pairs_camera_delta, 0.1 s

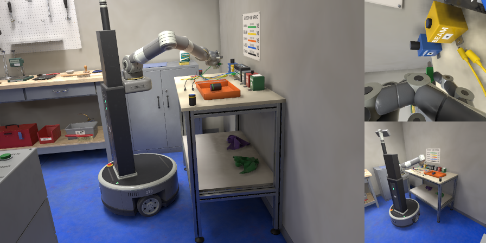R 282 -465 2404, 52 5 85, -9 100 0, 7, tips 0 -4 166, 30 -53 61, 0 26 183, -30 -54 60. Base. Camera 1274, -8 -95 -30

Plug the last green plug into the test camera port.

position x=+3 y=-6 z=+23 rotation rx=-6.1 ry=-0.5 rz=-1.1 grip=-7 thumb thumb_x=+0 thumb_y=+10 thumb_z=-6 index index_x=+0 index_y=+0 index_z=-1 middle middle_x=+0 middle_y=-21 middle_z=-6 ring ring_x=+0 ring_y=+0 ring_z=-1 | base forward=+0 left=+0 turn_left=+0.0
